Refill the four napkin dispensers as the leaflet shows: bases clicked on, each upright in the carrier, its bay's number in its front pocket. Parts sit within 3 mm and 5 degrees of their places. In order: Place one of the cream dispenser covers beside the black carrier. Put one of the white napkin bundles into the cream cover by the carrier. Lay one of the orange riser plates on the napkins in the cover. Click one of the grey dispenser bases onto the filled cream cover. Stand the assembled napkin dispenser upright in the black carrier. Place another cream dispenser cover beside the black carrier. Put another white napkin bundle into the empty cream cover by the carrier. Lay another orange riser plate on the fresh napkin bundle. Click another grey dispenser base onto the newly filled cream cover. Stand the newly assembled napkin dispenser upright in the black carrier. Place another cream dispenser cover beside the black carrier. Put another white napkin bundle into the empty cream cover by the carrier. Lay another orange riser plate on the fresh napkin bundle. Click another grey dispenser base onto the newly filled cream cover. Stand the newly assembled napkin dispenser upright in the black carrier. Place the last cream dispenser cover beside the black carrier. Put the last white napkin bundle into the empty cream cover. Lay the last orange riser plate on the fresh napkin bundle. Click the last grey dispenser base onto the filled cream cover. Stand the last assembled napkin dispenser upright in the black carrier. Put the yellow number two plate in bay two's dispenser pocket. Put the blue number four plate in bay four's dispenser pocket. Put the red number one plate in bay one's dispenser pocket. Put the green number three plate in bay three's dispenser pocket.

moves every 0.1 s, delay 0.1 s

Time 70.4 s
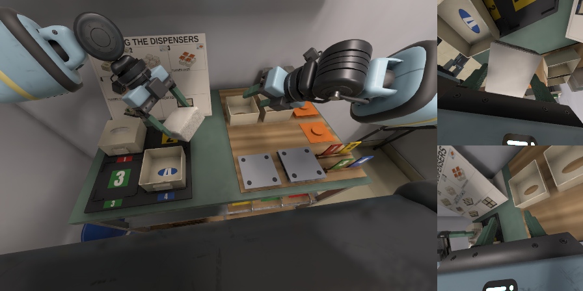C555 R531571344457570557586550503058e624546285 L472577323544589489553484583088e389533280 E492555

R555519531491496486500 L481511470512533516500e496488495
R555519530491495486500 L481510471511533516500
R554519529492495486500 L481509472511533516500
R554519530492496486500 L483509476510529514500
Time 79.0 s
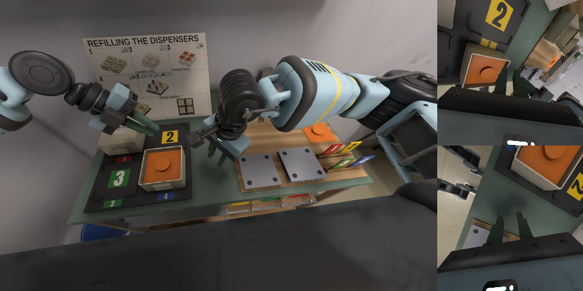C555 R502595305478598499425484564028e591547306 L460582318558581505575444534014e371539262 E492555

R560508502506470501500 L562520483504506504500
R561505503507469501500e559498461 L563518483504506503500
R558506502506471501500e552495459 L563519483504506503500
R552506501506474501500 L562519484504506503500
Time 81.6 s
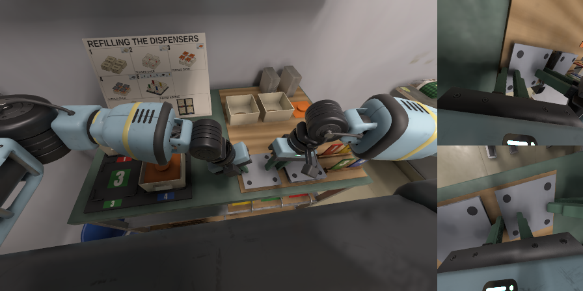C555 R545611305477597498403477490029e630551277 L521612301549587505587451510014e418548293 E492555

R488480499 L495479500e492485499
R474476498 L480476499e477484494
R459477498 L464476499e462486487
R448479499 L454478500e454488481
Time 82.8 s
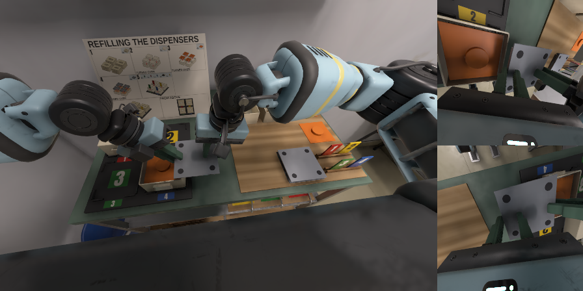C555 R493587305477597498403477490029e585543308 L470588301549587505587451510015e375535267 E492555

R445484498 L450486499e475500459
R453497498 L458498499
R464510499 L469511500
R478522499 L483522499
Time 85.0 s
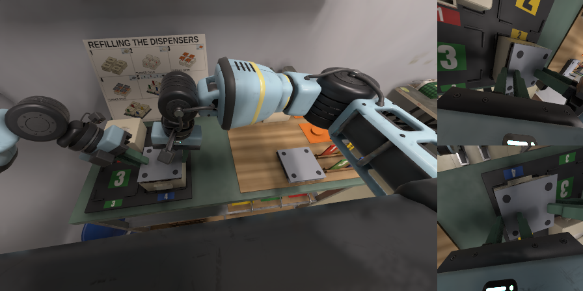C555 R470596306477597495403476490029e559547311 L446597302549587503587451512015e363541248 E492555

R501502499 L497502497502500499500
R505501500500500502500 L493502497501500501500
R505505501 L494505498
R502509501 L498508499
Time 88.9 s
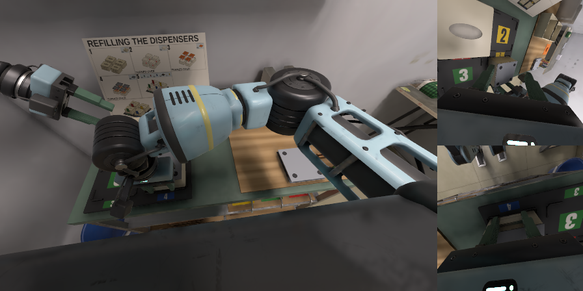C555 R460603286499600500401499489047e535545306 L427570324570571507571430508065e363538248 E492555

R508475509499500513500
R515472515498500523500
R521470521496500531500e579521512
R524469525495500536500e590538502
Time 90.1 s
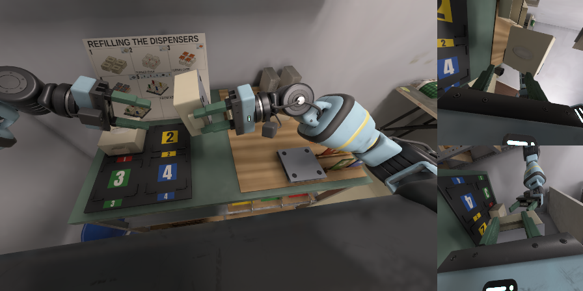C555 R490563314402515490485401498047e608578288 L461565318593535509535406505065e364545250 E492555

R507490507498500511500 L547490492502500481500e514542513
R501495502 L531492495502499487500e512532508
R499498500 L517495497502499492500e508520504
Le504509501
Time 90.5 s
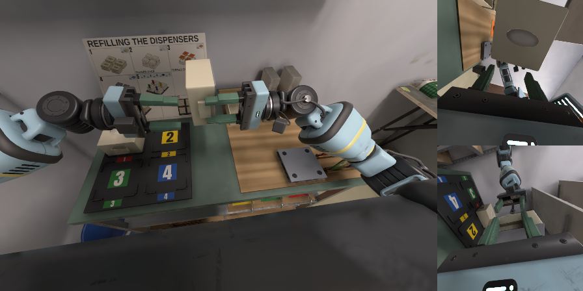C555 R494559317400501490499400500047e608585282 L479560315599512510511401502065e369560255 E492555

hold
L500500500
hold
R500499500501500501500
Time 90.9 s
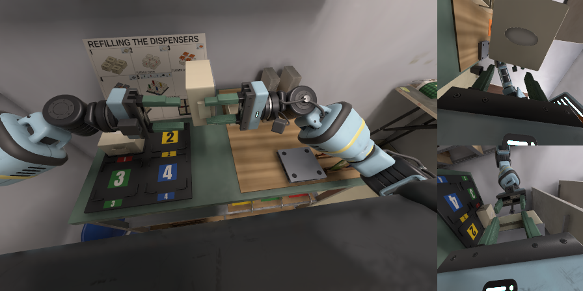C555 R494560317400501490499400500047e608585282 L480561315599510510510401502065e370563255 E492555

hold
hold
R500500499 L512498500500501495500e509516506
L524497501501501491500e517527511
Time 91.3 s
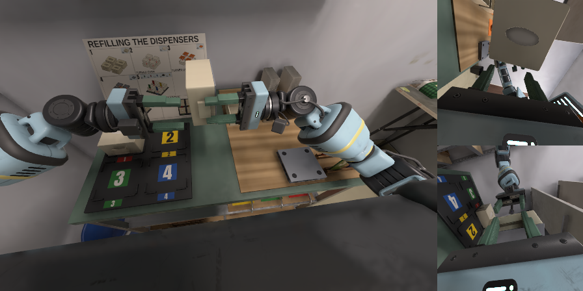C555 R494560317400500490500400500047e608586282 L480560315599509510509400501065e370563255 E492555

L528498502501501493500e518521514
L524498503501500497500
L516500503
L508500503500500499500
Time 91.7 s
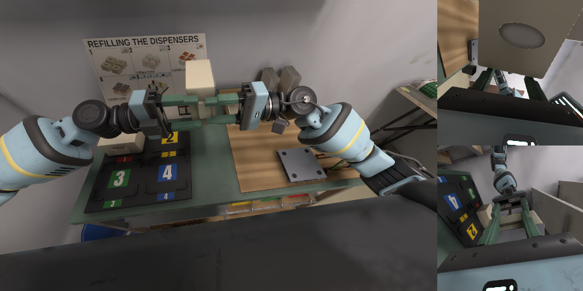C555 R494560317400500490500400500047e608586282 L491560315600501509501400500065e377571261 E492555

L503500503
hold
hold
L501500500500500500465
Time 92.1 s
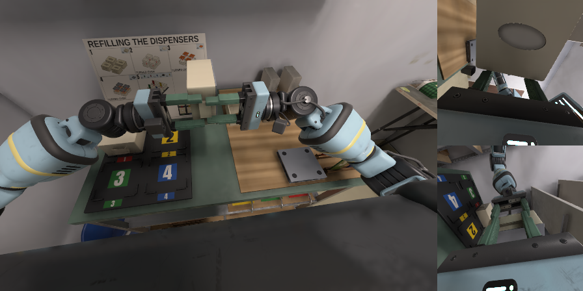C555 R494560318400500491500400500047e609586282 L492560316600500509500400500065e379572262 E492555

hold
hold
hold
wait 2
R498500499500499500517
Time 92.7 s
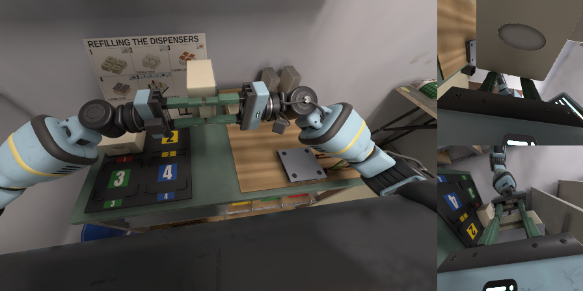C555 R494560317400500491500400500047e608586282 L492560316600500509500400500046e379572262 E492555

hold
hold
L500497499501500500500
R506501499
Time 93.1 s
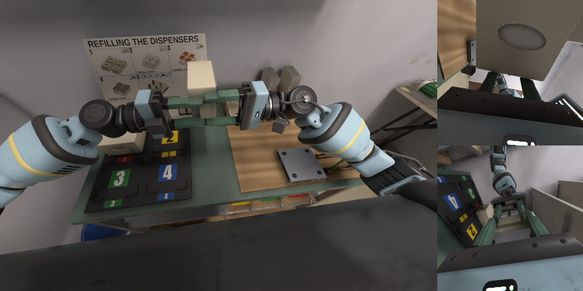C555 R494559317400500490500400500063e608586282 L493560316600501509500400501046e379571262 E492555

R517500499 L501499500
R526502504501500497460 L499503501500500503500
R529507511501500491460 L494509501499500510500
R521516522502499481460 L486518502498500520500e489468502
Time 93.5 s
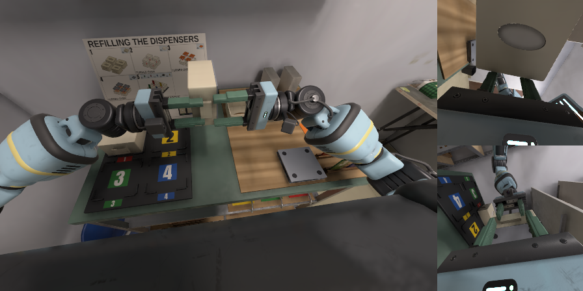C555 R500560318401502490498400499055e612585279 L493560316600502509502400501046e378570263 E492555

R510526536504499469473e494466529 L478528504497500530500e489457505
R504533548506500460500 L472534507496500537500
R503536553506500455500 L468536507495500540500
R505535555506501453500 L466535507496499542500
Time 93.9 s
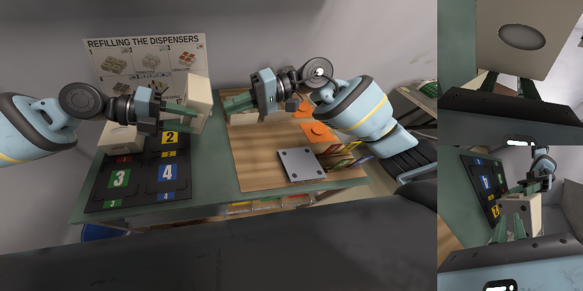C555 R506570331410542490458409495014e611571289 L484571318590542508542409506046e374553265 E492555

R506534556507501452500 L465535506496500542500
R507531553507500455500 L466532505496500540500e519466520
R506526547506500460500 L468528505496500536500e522471520
R506522540505500465500 L471524504496500533500e526478521
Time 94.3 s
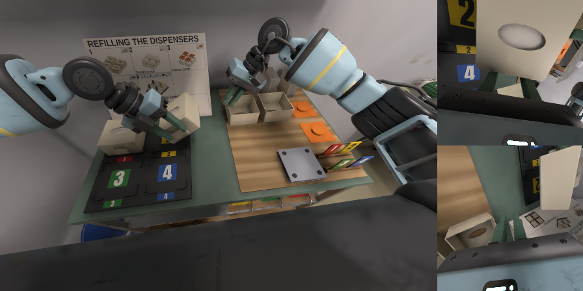C555 R509584355456590495411456490014e588553306 L469586321549587504586451511046e380536272 E492555

R505516532505500471500 L475522503497501530500e526485520
R504512523504500479500 L478521502497501526500e523491517
R501507512502500489500 L486520501498501517500e517496512
R499502504 L495516500499501508500e510500507
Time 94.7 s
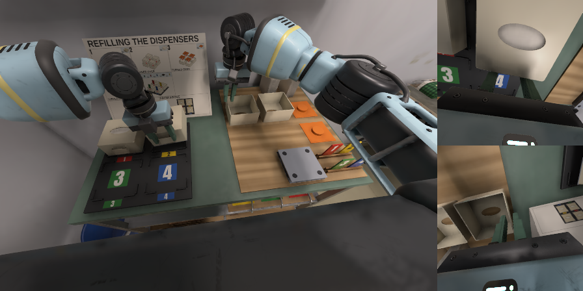C555 R512591368497600499401497489014e564543311 L457596323506600500599494512046e390529280 E492555

L499510499500500503500e504502503
Le501502501
hold
hold
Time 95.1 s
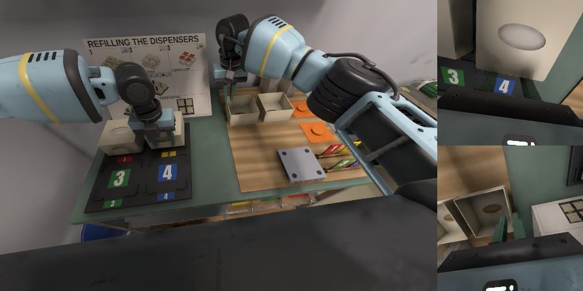C555 R512592370500600500401500489014e561543311 L456601323499600499599501512046e393530282 E492555

hold
hold
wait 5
R501510500 L500504501501501500500
R502519500501501500500 L499509501502501500500
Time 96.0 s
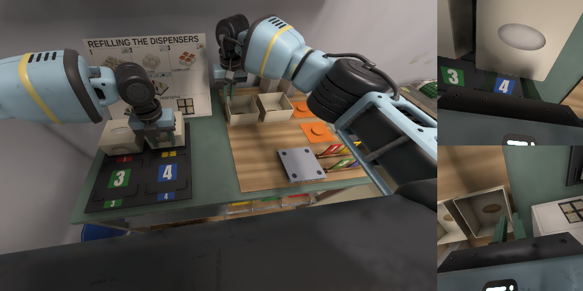C555 R512592370500600500401500489014e561543311 L456601323499600499599501512046e393530282 E492555

R502522500 L499510501
R501518501 L499506501501500500516
R500513500 L500502500501500500500
R500508500500500500486 L500499499
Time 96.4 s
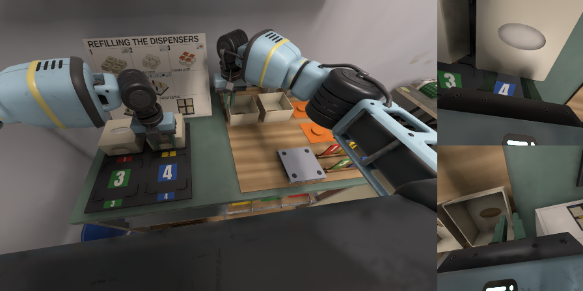C555 R513601370500600500401500490014e562547311 L455605323499600501599501511055e393532282 E492555

L500492498
L500482498
R500500500 L500473499
L500469501500500500460
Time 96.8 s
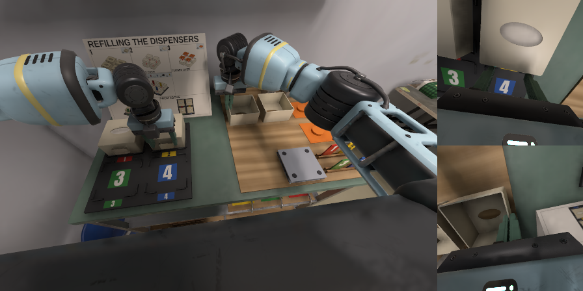C555 R513602370500600501401500490002e562549311 L455599323499600501599501511062e392530281 E492555

L498478511500500500460
L496490524499500500460
L494499534499500500460e516500511
L493502539500500500466
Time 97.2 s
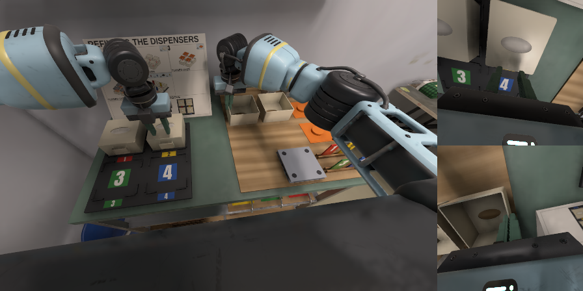C555 R513602370500600500401500490002e562549311 L454592330499600500599501512027e393527282 E492555

L495507529500500500500
L497513516
L499515507
L500515502
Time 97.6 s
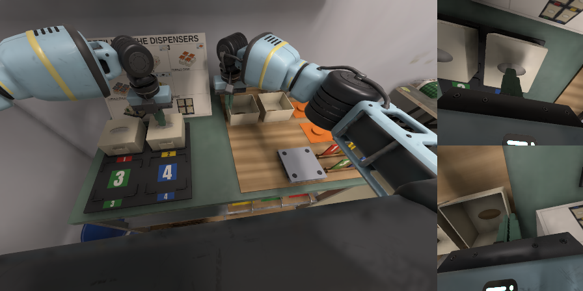C555 R513602370500600501401500490002e562548311 L453595340499600500599501511000e399529285 E492555

L500511500
L500507500
L500505500
hold
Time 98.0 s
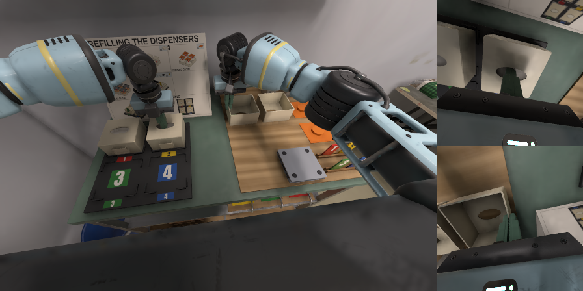C555 R513602370500600501401500490002e562548311 L453599340499600500599501511000e399532286 E492555

L501503500
R500498500500501500500 L502502500
R499491499500503500500 L504502500
R498483496500506500500 L504502500
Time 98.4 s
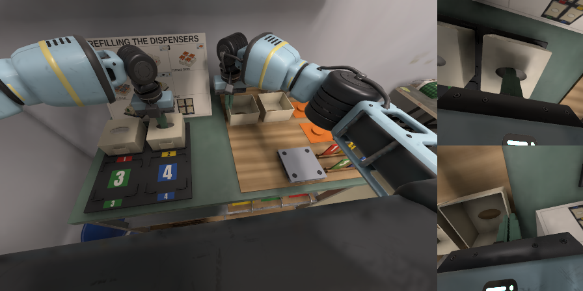C555 R513602370500600500400500491002e563548311 L453599340499600500599501511000e400532286 E492555

R494482489500514500500
R490485483500523500500 L501501500
R487488479500529500500 L501493500
R486488477499531500500 L501482500
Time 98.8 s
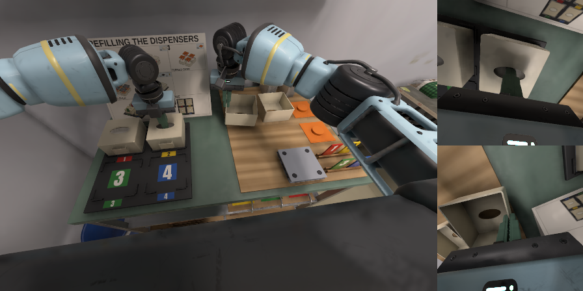C555 R509595364500600501401500516002e564546311 L454599340499600500599501511000e400532286 E492555

R486489477499532500500 L499471500500499499500e499483497
R487489477500532500500 L496469498499497498500
R487490477500532500500 L489475496497490495500
R487489477500532500500 L482482494494481491500
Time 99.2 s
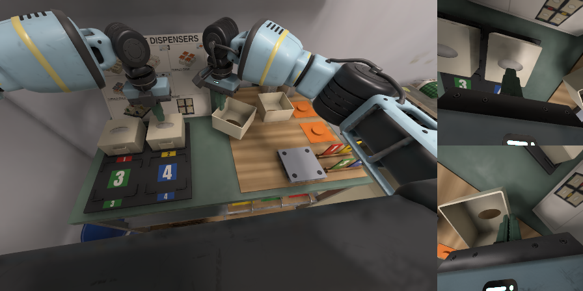C555 R503590354500600501420500560002e566545311 L453587340502600499599499515000e399526285 E492555

R486490477500532500500 L473484491491473487500
R486489477500532500500 L467484489490467484540
R486489476500532500500 L465483488489465483540e464504471
R486489476500532501500e497488500 L464482489488463482540e464504469
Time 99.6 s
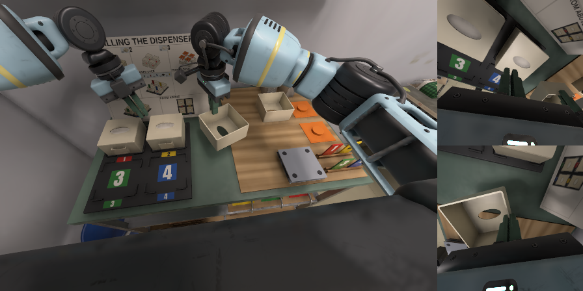C555 R497585345501600501456500590002e565545311 L441580336523597491582485555012e388528278 E492555

R486490477499531501500e496486500 L465482490489464482540e466506467
R487490477499532500500 L464483491489464482540e468508463
R486489477500532500500e493488500 L465482492489466483540e473506464
R487490477500532500500e495483499 L468483493490469485540
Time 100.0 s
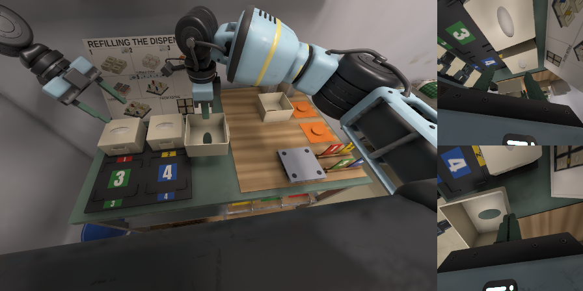C555 R491581335500600501502499600002e563541311 L425573332552586496536482592070e373530263 E492555

R487490477499532500500 L477488495493477489533
R487489477499532500500 L485492497495485492500
R487490477500532500500 L493498499497493496500
R486489477500532500500
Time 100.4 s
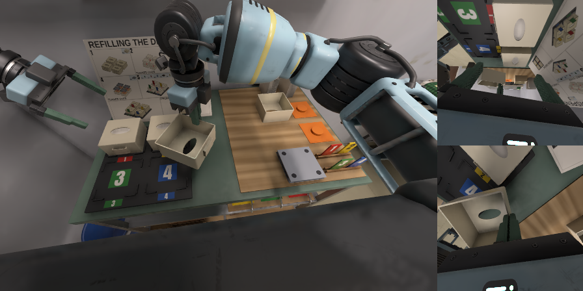C555 R485577325500600501548499588002e560536311 L416568331564577506504489599110e365532253 E492555

R486489476500532500500 L500500500
R487489477500532501500
R487490477500532501500e490483497
R487493477499531500500e490480496
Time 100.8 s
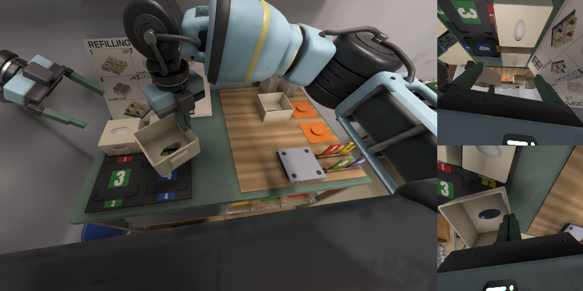C555 R479572315500600501583500556002e555533310 L416568331564577506504490599110e365532252 E492555

R487500478499530500500e488486496
R488511480500527500500e490499498
R492525486500520501500
R496538492499512501500 L500501500500499500500
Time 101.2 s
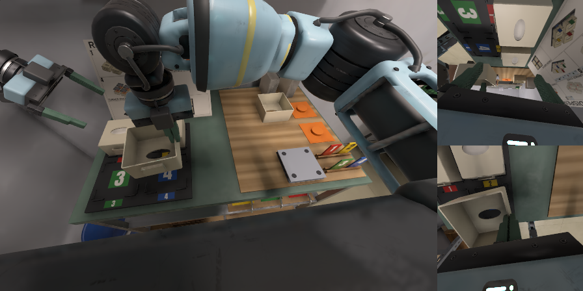C555 R473574307500600501598499518002e550527309 L416568331564577506504490599110e365532252 E492555

R498543498
R499544499500501500500
R500536500
R500525500 L500500500
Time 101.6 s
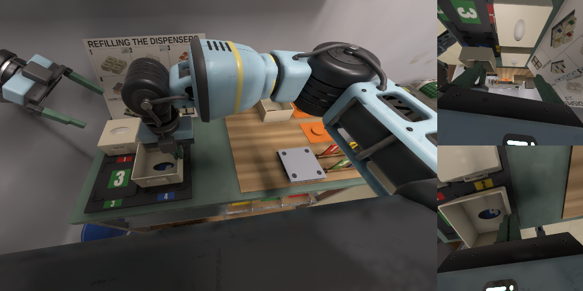C555 R473592305500600500599500511002e549536310 L416568331564577506503489599110e365532251 E492555

R500513500
R500504500
hold
hold
hold
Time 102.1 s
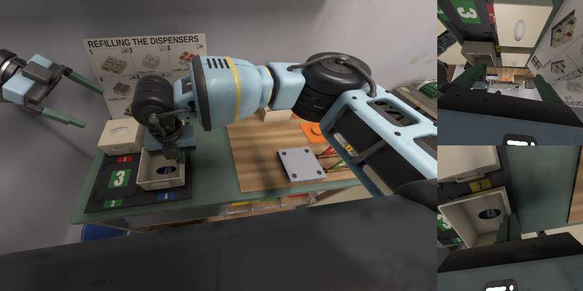C555 R473597305500600500599500511002e549540310 L416568331564577506503489599110e365532252 E492555

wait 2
R500500500
R500501500
R500505500500501500500
R500509500
R500509500
R500507501500500500514
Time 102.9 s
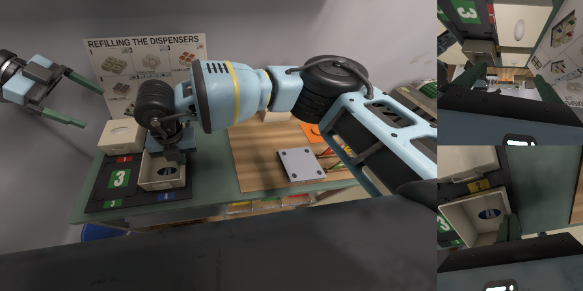C555 R473600305500600500599500510002e549541310 L416568331564577506503489599110e365532252 E492555

hold
hold
hold
R500498500
R501489501
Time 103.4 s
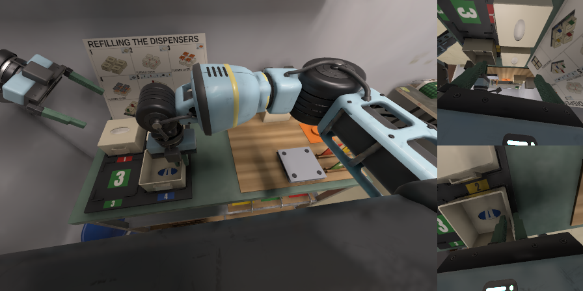C555 R473601306500600500599500510016e549542310 L416568331564577506503489599110e365532252 E492555

R504479503501500500540
R513474512504500501500
R523475522506500501500
R535483534509500501500
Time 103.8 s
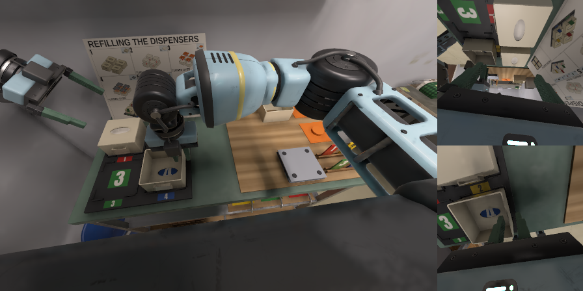C555 R475594308500600503599500510031e552538310 L416568331564577506503489599110e365532252 E492555

R544491543512500501500
R547495546513500501500
R547496546513500502500e548494496
R547495546513500502500e548495493
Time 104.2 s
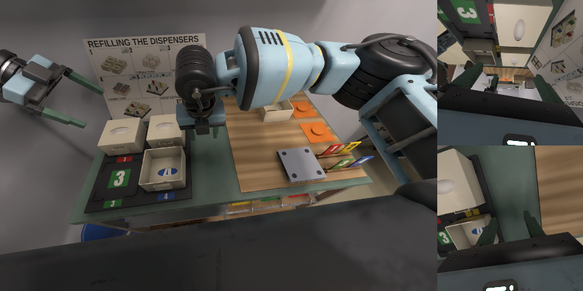C555 R493589324498598519599500510056e570534310 L416568331564577506503489599110e365532252 E492555

R548495545513500501500e546497490
R548494546513501501500e543499488
R548496547513501502500e542503486
R547496546513500502500e541504484
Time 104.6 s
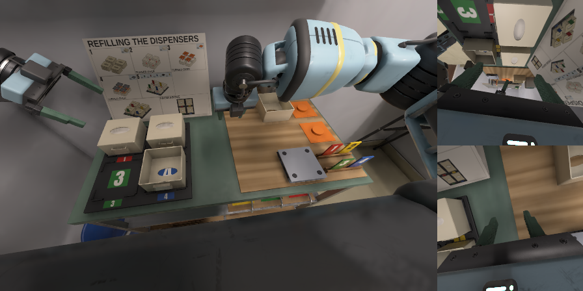C555 R514586344497593538600500510056e591532306 L416567331564577507503489599110e365532251 E492555

R547494545514500502500e537503483
R547495545514500501500
R548494546513500501500
R548494546513500502500
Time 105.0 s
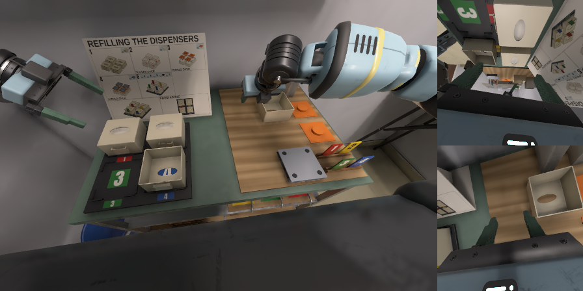C555 R535584363495583555600500510056e607534299 L416568330564577506503489599110e365532251 E492555

R548494545513500502500e522506485
R546494543513501502500e519505486
R543494541513501502500e514506489
R531497530509500501500
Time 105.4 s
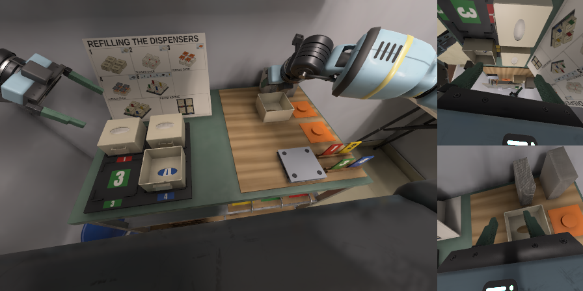C555 R556581382493571570600500509056e616537292 L416568330564577506503489599110e365532251 E492555

R520497520506500500500
R510499509503500500500
R503499503
hold
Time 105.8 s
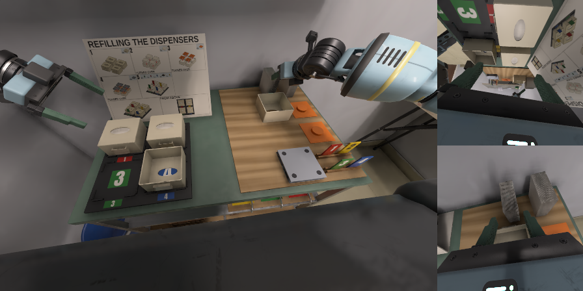C555 R566581391493564576600500509056e619539290 L416568331564577506503489599110e365532252 E492555

hold
hold
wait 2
R499508508
R498516516
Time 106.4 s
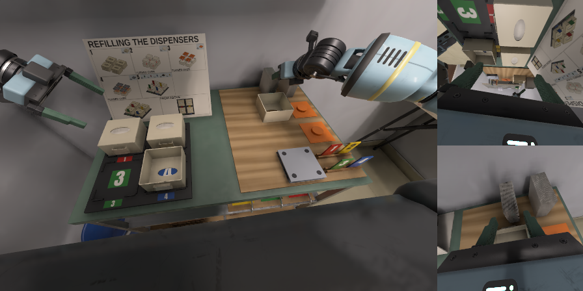C555 R566581391493564576600500509056e619539290 L416568331564577506503489599110e365532252 E492555

R497521522
R497522525
R497522526
R496521525
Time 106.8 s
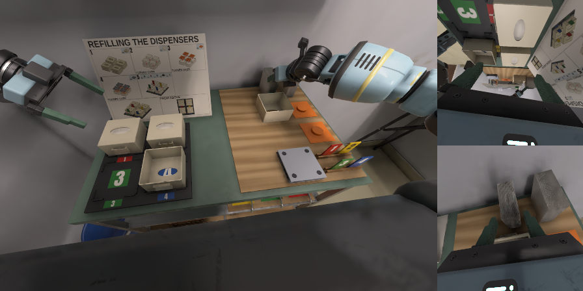C555 R565589400493564576600500509056e613543295 L416568331564577506503489599110e365532252 E492555

R497517522e480507511
R498514517e484505508
R499509511501500501500e489504506
R499506506501500500480
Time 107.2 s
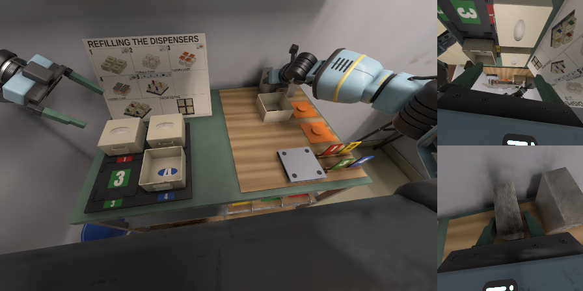C555 R565596409493564576600500509056e604547300 L416568331564577506503489599110e365532251 E492555

R500502503500500500500
hold
hold
R500498500
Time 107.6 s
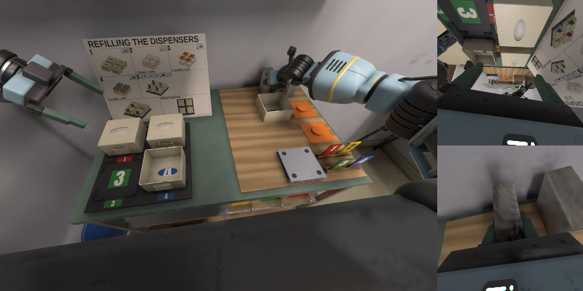C555 R564598411493564576600500509039e602547301 L416568331564577506503489599110e365532252 E492555

R500488500
R499476499500500500496
R495461495500500501500
R489453489500500503500
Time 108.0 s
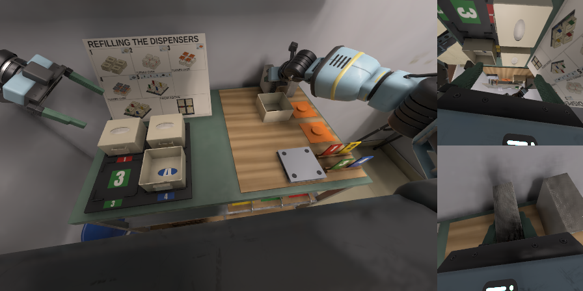C555 R564593411493564576600500510038e603545301 L416568331564577506503489599110e365532252 E492555

R478459479499500507500
R466472469499500510500e512487493 L501500500
R458485461498500513500e512494493 L507500501
R453492456498500514500e510501494 L516498503499499499500
